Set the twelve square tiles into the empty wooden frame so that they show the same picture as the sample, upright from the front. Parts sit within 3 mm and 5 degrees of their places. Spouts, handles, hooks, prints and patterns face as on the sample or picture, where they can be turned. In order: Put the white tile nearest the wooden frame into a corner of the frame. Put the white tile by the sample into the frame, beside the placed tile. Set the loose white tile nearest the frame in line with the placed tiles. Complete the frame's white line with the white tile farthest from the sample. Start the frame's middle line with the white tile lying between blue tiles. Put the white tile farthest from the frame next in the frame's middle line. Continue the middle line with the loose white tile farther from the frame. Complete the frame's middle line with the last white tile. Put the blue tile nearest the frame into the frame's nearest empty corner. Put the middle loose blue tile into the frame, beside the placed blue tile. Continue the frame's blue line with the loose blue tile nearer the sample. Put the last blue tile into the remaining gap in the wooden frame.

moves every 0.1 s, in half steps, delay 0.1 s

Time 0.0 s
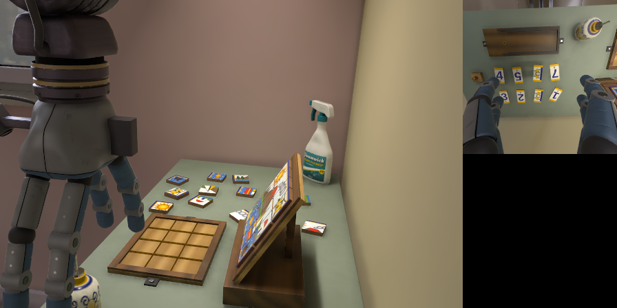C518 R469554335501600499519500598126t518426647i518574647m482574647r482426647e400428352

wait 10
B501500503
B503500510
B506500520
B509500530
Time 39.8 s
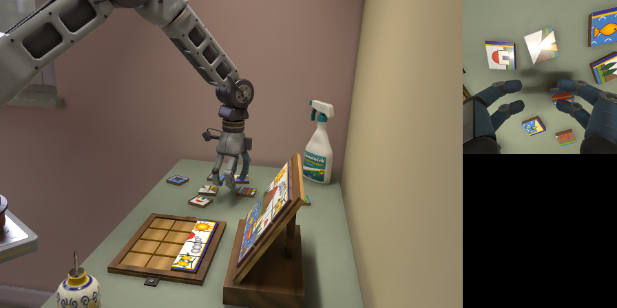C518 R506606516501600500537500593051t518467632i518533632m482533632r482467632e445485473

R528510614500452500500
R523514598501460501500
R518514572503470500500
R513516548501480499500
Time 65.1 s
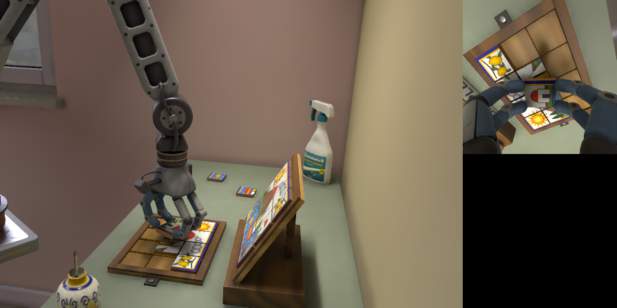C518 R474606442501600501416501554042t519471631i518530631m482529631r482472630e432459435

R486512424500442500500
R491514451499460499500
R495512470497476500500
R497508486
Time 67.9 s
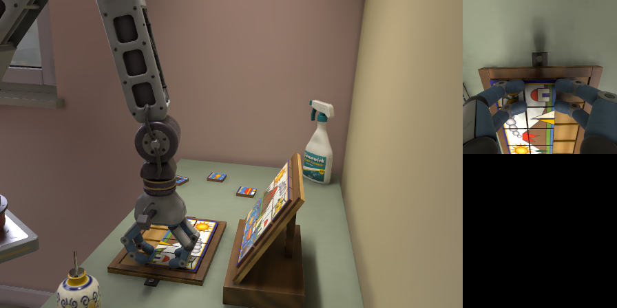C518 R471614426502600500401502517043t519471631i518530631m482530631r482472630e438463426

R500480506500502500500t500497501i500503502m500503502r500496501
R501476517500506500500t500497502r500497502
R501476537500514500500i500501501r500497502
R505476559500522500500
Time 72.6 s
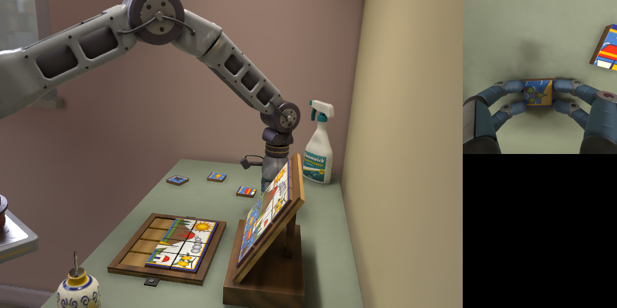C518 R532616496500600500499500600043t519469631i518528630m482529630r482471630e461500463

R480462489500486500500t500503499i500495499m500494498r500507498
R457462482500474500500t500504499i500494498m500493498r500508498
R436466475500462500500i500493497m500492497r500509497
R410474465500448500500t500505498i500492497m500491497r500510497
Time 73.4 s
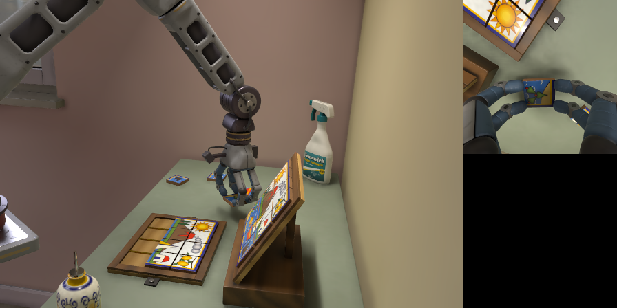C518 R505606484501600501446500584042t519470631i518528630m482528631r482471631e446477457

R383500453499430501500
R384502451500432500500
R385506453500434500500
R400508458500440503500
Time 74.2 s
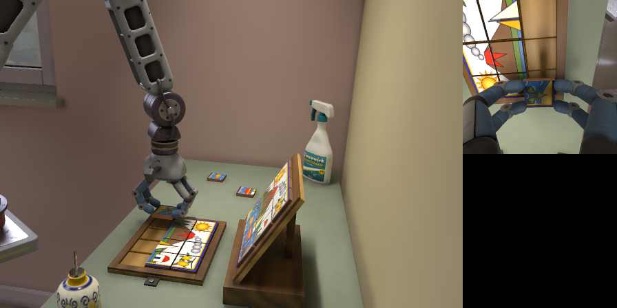C518 R466609468501600500402501520042t519470631i518528630m482528631r482471631e429461450

hold
R500500500499500501500
hold
hold
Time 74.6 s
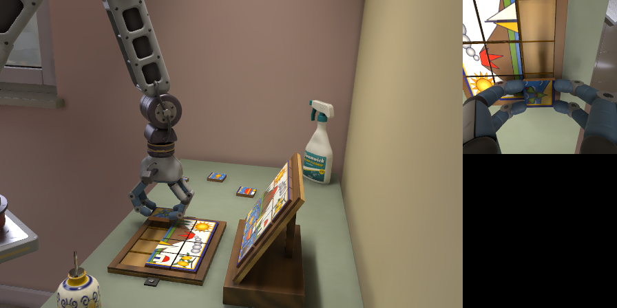C518 R465609468500600500402500517042t519470631i518528630m482528631r482471631e429461450

R501506499500502500500
R501514499
R501518499
R500516500
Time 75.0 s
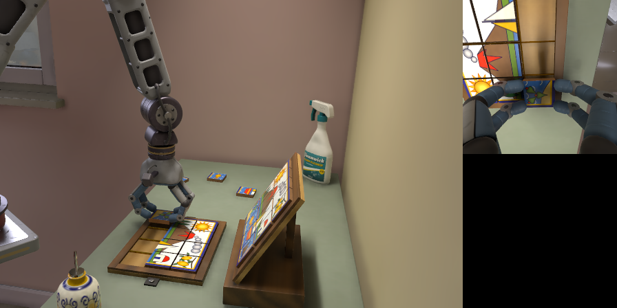C518 R465611468500600500402500518042t519470631i518528630m482528631r482471631e430462451

R500512500
R500510500t500505498i500493498m500492497r500509497
Rt500502499i500497499m500497499r500503499
R500504500t500499500i500501500m500501500r500499500
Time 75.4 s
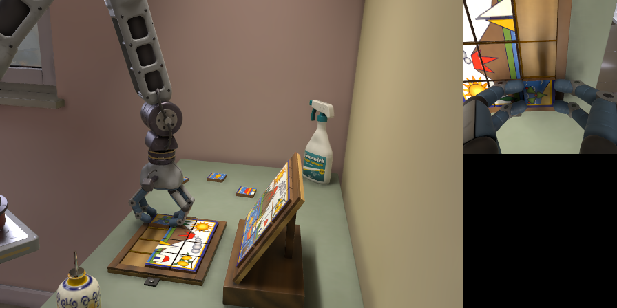C518 R465614468500600500402500518043t519470631i518528630m482529631r482471631e433463452

R500502500
R500498500t500498500i500501500m500501500r500498500
R500492500i500502500m500502500
R501484501500502500500
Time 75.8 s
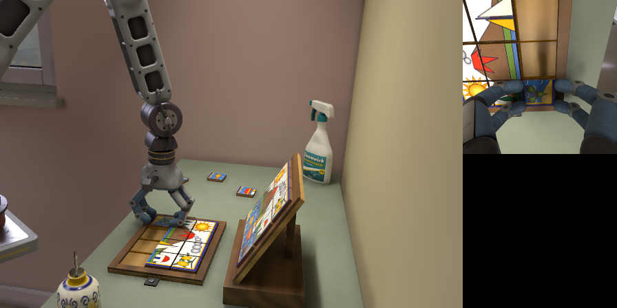C518 R465613468500600500402500518045t519469631i518529630m482529631r482470630e433464452

R505478510500506500500t500498502i500504502m500504502r500497502
R508474524500512500500
R516476545500526500500t500499501m500502501
R523480566500540500500
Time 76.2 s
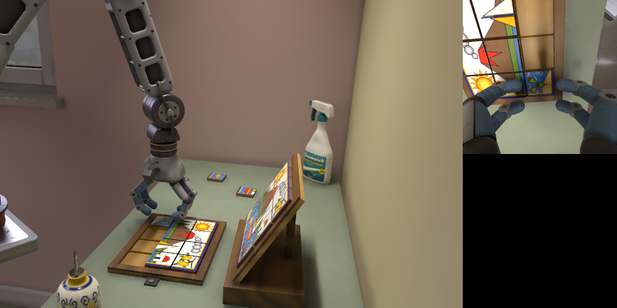C518 R466609471501600500403500524050t519466632i518533632m482533632r482467632e430462451

R534486592500554500500
R540490609500564500500
R545496619500568500500
R543500620501570499500
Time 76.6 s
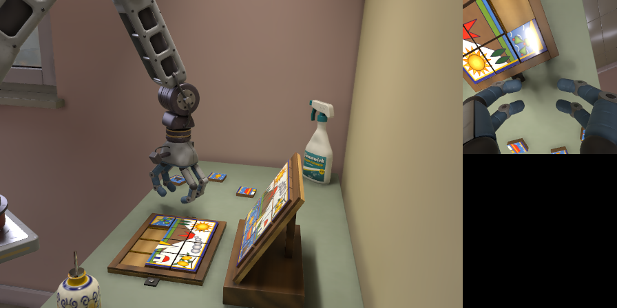C518 R473606490500600500419500559051t519467632i518533632m482533632r482467632e429464459

R543502620501570499500
R542500619501572499500
R545500619500572500500
R545500619500570500500
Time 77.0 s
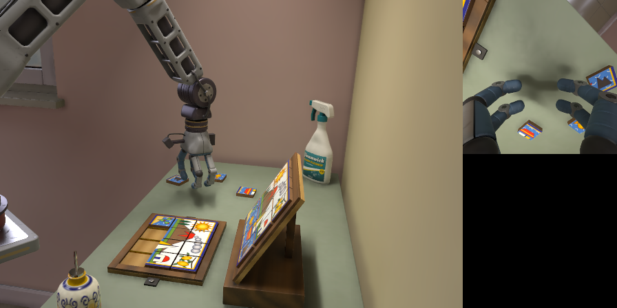C518 R482606514501600500457501590051t519467632i518533632m482533632r482467632e432473471

R545504619501570499500
R542508616501568499500
R536512602503560500500
R529516583503550500500
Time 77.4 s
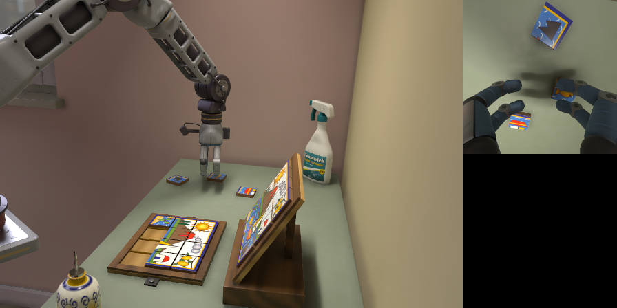C518 R490607538501600499504501600051t519467632i518533632m482533632r482467632e436485483

R522516556501536499500
R514516535501522499500
R505508515
hold
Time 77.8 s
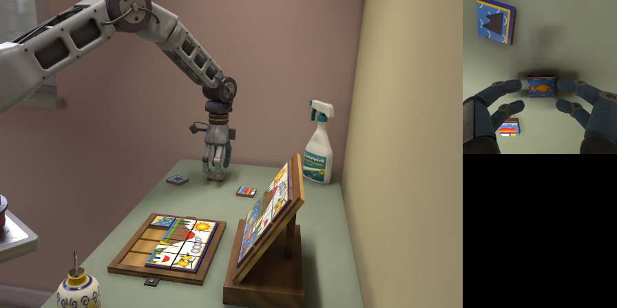C518 R494610548501600500526500597051t519467632i518533632m482533632r482467632e439496490

R500502500500500500500
hold
R500500500
R500506500
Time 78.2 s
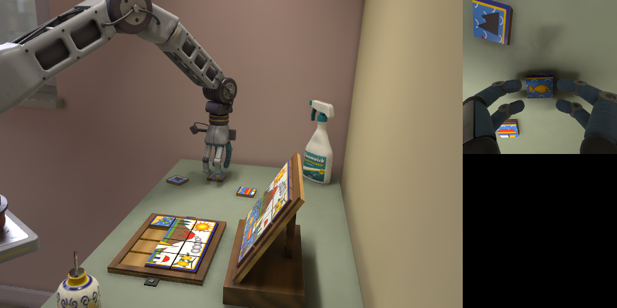C518 R494610548501600500526500596051t519467632i518533632m482533632r482467632e439497491

R499518501500498500500
R499528501
R499526501
R500522500t500502499i500499500m500499500r500501500
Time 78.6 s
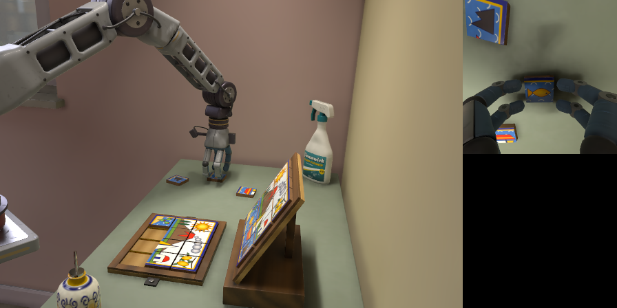C518 R494614549501600500526500597051t519467632i518533632m482533632r482467632e439498492

R500516500t500504499i500495499m500495499r500505499
Rt500501500i500499500m500499500r500501500
Rt500502499i500497499m500496499r500504499
Rt500503499i500496499m500496499r500504499
hold
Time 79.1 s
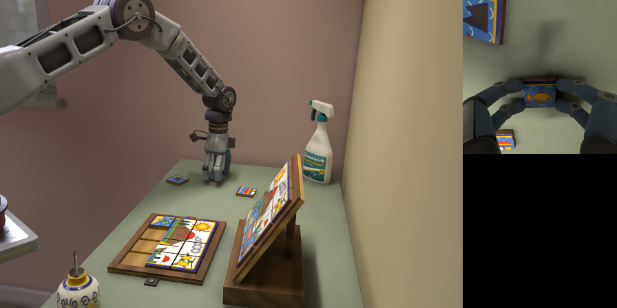C518 R494616549501600500526500597046t519469631i518531632m482531632r482469632e440500492

Rt500502499i500496498m500496498r500504498
R500492500
R500484497
R497470489t500502499
R492464476t500505499i500494498m500493498r500507498
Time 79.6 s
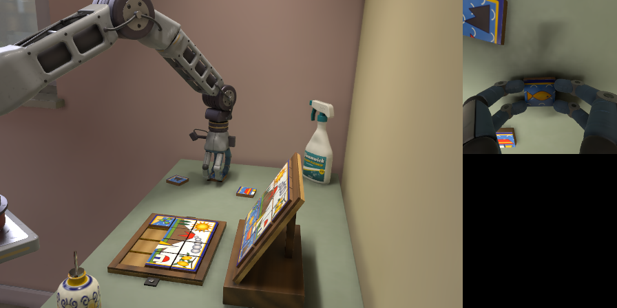C518 R494615549501600500526499597041t519471630i518528630m482529631r482471631e440499492

R483462454500498500500t500505499i500494498m500492497r500508497
R483472448t500505499i500494498m500491497r500509497
R488486466i500496499m500490497r500510497
Rt500502499i500497499m500489496r500511496
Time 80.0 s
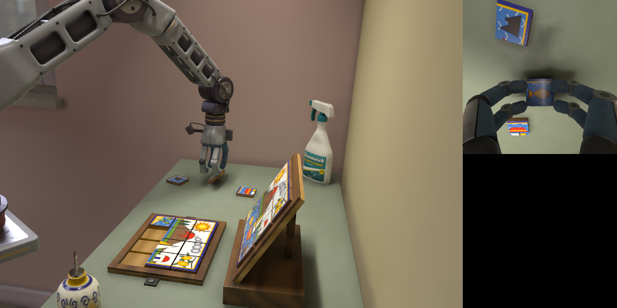C518 R491608541501600501525499597030t519476629i518522628m482529631r482471631e437490487

R500500500t500502500i500497499
hold
R500500500i500499500
R502504504t500497502i500506503m500496500r500504500
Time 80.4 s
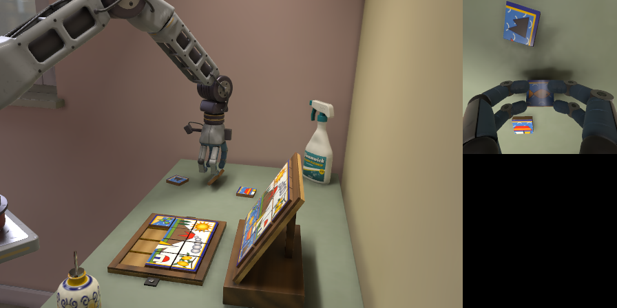C518 R491608540501600500525499597024t519479629i518518627m482529631r482471631e437489486

R505508513m500495500r500505500
R508512524m500494500r500506500
R510512534500502500500m500498500r500502500
R512514536t500499500
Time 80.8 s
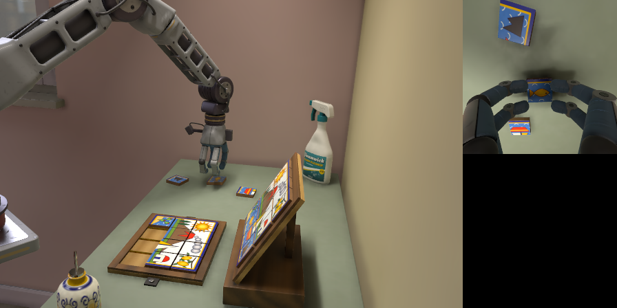C518 R492609542501600500525500597032t519476630i518524630m482524631r482475631e438491487

R511512532m500501500
R508514521r500499500
R502512510m500501500
R500514503
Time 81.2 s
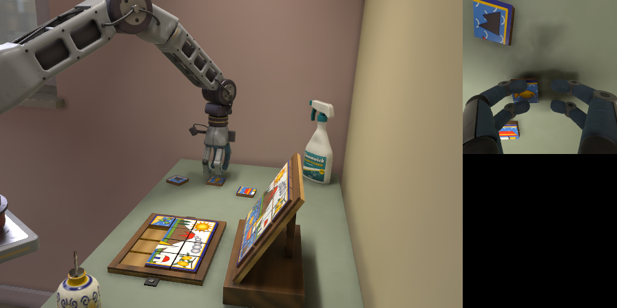C518 R494612548501600500526500597033t519475630i518524630m482524631r482476631e439497491

R500516500
R500516500
R500512500
R500508500t500497500i500504501m500503500r500497500
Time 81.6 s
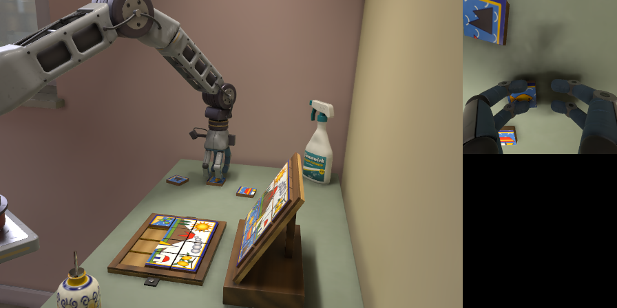C518 R494615549501600500526500597033t519475630i518524630m482525631r482475631e440499492

Rt500494500i500507501m500506500r500494500
Rt500492502i500508502m500508502r500490502
Rr500490502
R500500500t500495502r500490503
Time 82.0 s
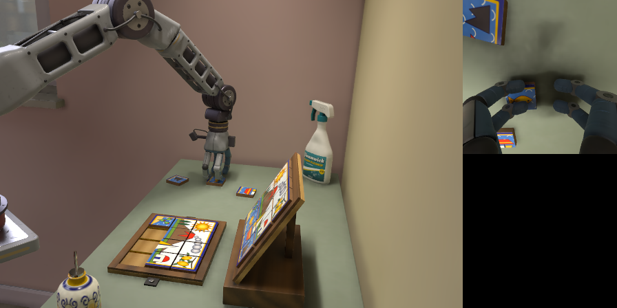C518 R494615549501600500526500597044t519470630i518530631m482530631r482472630e440499492

R500500500t500496502
R501494499i500501500r500494502
R500486497
R499478499t500501500r500498501
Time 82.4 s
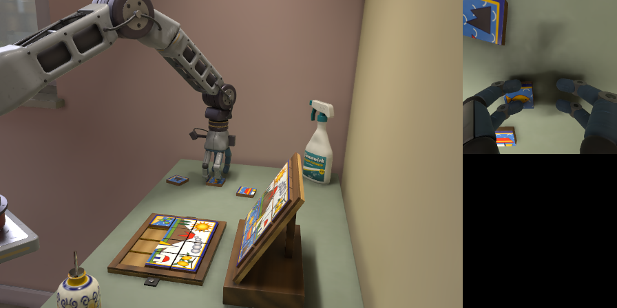C518 R494615549501600500526500597051t519465633i518533632m482533633r482464633e440499492

R500474500r500503499
R500480500r500504499
R500488500r500504499
hold
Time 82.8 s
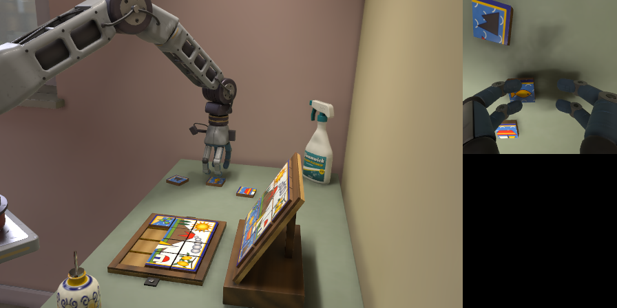C518 R494610549501600500526500597051t519466633i518533632m482533633r482464632e439496491

hold
Rr500501500
hold
R500496494
R500492486
R500494470500498500500
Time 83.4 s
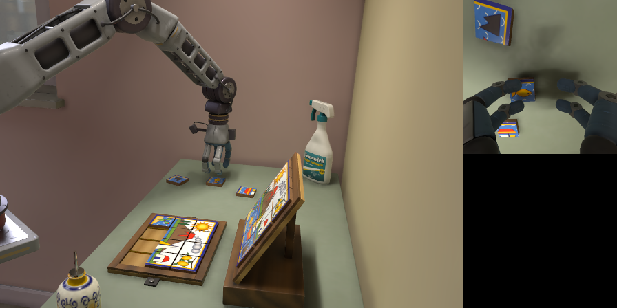C518 R494610548501600500526500597051t519466633i518533632m482533633r482467632e439496491

R500500459500496500500
R499504460
R498506473
R498506487
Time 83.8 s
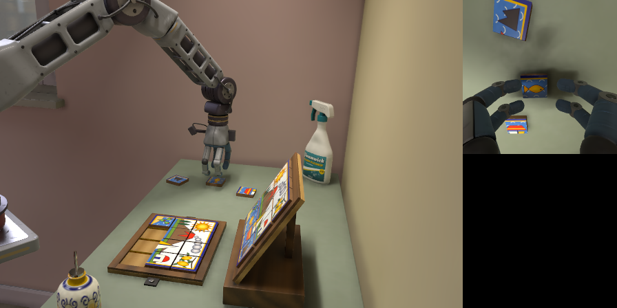C518 R494609541501600500524499597051t519466633i518533632m482533633r482467632e439492487

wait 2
R500500500
hold
R500506500
R500518500
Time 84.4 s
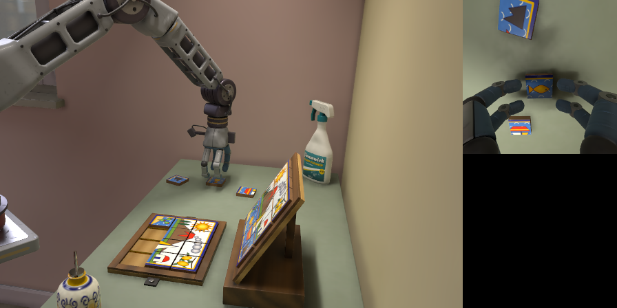C518 R494610540501600500524500597051t519466633i518533632m482533633r482467632e439491486

R500528500
R499528499
R499524499t500502499i500499500r500501500
R500516500t500503499i500496499m500496499r500505499
